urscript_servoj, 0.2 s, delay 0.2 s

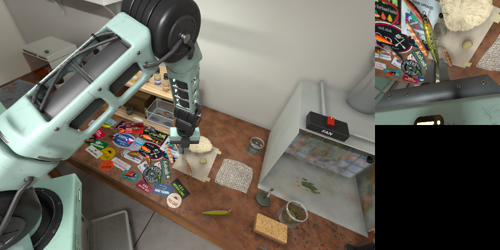R joints -24 55 7 106 -18 20 -30, 637 115 97, -1 0 -100, 97 -26 -1, 9. Torso joints 922. Camera 440 -314 740, 30 63 -72, 94 -34 9
servoj([-0.4118, 0.9659, 0.1302, 1.8548, -0.3142, 0.3442, -0.5248])
rq_move(234)
set_torso([0.922])

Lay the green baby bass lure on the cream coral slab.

servoj([-0.4369, 1.0510, 0.0923, 1.6356, -0.1839, 0.4632, -0.3500])
rq_move(239)
